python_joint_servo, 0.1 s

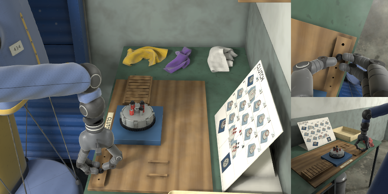R joints 125 57 -132 125 -70 7 -50, 603 -375 828, 1 0 -100, -92 -39 0, 9, tips 0 -18 159, 15 16 160, -15 9 160. Torso joints 556. Base. Camera 1049 -1318 1805, -23 80 -56, 96 26 -3
arm.servo_j([2.180, 1.001, -2.306, 2.190, -1.226, 0.130, -0.874])
arm.gripper.move(0.009)
arm.move_thumb(0.000, -0.018, 0.159)
arm.move_index(0.015, 0.016, 0.160)
arm.move_middle(-0.015, 0.009, 0.160)
torso.move(0.556)
base.move(0.000, 0.000, 0.000)

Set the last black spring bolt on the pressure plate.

arm.servo_j([2.179, 1.000, -2.306, 2.189, -1.225, 0.129, -0.874])
arm.gripper.move(0.005)
arm.move_thumb(0.000, -0.014, 0.157)
arm.move_index(0.015, 0.013, 0.159)
arm.move_middle(-0.015, 0.008, 0.159)
